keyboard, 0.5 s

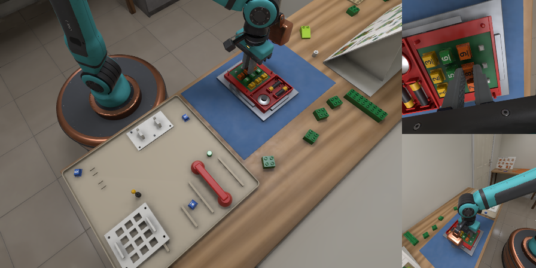R 137 595 518, 0 100 0, -63 0 78, 14. Camera 646, -3 91 42, 100 3 0

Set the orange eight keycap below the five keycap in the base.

> f2 x14
